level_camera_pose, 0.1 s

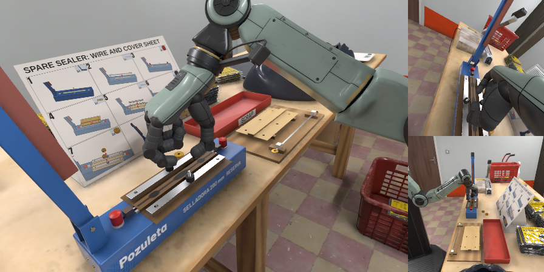R -57 249 371, 3 100 -6, -91 0 -41, 13, tips 23 34 128, 23 78 130, 8 53 90, -13 48 80. Base. Camera 352, -4 48 88, 100 9 0
R486562343503600494409500459013t500500500i500500500m500500500r500500500 B500500500

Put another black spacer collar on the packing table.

R486564342503600494409500459013r500500501
